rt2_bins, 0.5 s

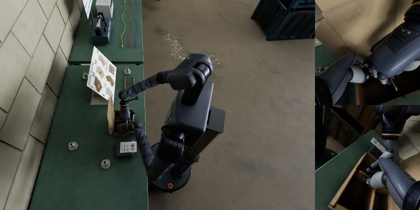R 421 -50 50, -4 8 -100, -43 90 9, 0, tips 15 40 124, 24 54 125, 6 53 125, -10 43 56, -22 42 51. L 434 16 51, 14 -28 -95, -91 -41 -2, 0, tips 15 -40 125, 24 -54 126, 7 -55 125, -10 -43 56, -22 -42 51. Base. Camera 98 477 1284, 10 -51 -85, -95 -30 7

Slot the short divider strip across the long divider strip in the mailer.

0 128 128 128 128 128 128 254 128 128 128 128 128 128 128 128 128 128 128 128 128 128 128 128 128 128 128 128 128 213 127 136 128 128 120 128 128 120 128 128 129 131 129 130 130 128 128 128
